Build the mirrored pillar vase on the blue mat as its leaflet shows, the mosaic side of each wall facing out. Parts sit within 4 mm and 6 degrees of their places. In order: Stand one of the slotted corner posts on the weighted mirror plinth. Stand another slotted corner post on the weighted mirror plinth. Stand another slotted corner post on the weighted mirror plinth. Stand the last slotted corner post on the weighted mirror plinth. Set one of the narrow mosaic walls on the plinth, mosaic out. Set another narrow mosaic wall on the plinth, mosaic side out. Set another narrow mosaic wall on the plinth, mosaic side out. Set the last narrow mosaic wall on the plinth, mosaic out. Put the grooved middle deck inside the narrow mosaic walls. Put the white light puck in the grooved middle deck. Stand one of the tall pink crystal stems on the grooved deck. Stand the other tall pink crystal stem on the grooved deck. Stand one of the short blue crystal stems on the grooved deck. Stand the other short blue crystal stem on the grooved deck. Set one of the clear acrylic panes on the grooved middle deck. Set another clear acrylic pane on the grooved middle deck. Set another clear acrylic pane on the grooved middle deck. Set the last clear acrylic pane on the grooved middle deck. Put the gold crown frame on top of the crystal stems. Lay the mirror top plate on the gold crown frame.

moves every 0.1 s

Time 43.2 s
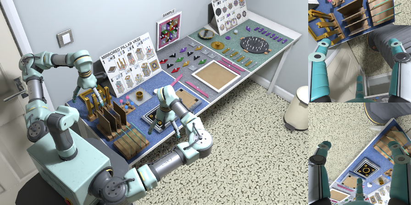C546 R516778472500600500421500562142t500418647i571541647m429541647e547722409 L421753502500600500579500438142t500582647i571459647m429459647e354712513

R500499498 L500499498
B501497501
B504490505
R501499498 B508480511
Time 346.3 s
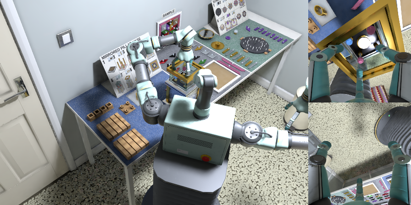C546 R680765478500600500404500529142t500418647i571541647m429541647e694732414 L545760566500600499570501572085t500552647i544475647m458476647e478718550

Lt500491500i490505500m510506500
Lt500491500i490505500m504502500
Lt500490500i495502500m504502500
Lt500495500i496502500
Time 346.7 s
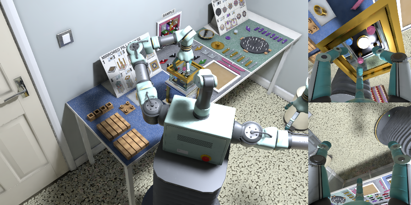C546 R680765478500600500404500529142t500418647i571541647m429541647e694732414 L545760566500600499570500572065t500541647i535480647m465480647e478718550

Lt500495500
Lt500494499i490506498m509505498
L498493499t500498500i499501500m501500500
L498482499i501500500
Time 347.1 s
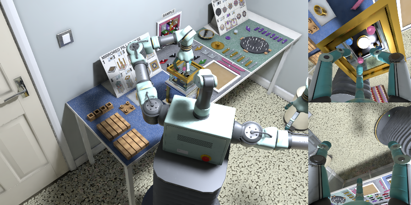C546 R680765478500600500404500529142t500418647i571541647m429541647e694732414 L545760566500600499570500572055t500537646i529483646m470483646e478718550

L490473501
L473471506m498499500e484483491
L454476511500501500500e467487486
L437486516e454494482
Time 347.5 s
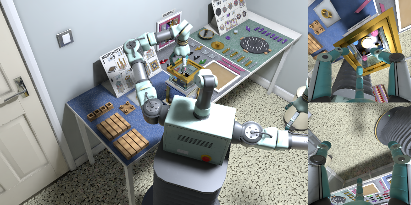C546 R680765478500600500404500529142t500418647i571541647m429541647e694733414 L537752568500600499570500571060t500538647i532481647m467481647e474714548

L428495518e448499479
L424501519501501500500e449503478
L425508519
L429519518501501500500
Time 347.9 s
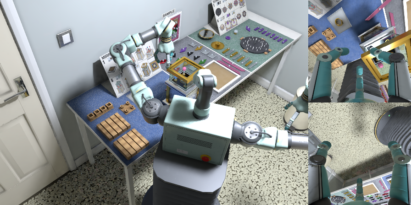C546 R679765478500600500404500529142t500418647i571541647m429541647e694733414 L515753574501600500571500571060t500538647i532481647m467481647e458714541

L436533517
L444548514500501500500
L453559512
L459565511501502501500
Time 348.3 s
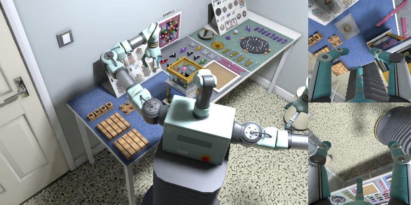C546 R680765478500600500404500529142t500418647i571541647m429541647e694733414 L498767578501600500571500570060t500538647i533481647m467481647e446721535

L463568510
L466570508
L468571507501501500500
L470572507
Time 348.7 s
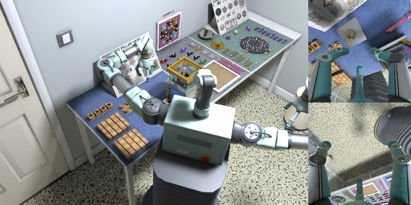C546 R679765478500600500404500529142t500418647i571541647m429541647e694733414 L488788581500600500572500569060t500538647i533481647m467481647e439732531

L472571507
L473570507501501500500
L475563506
L479553504
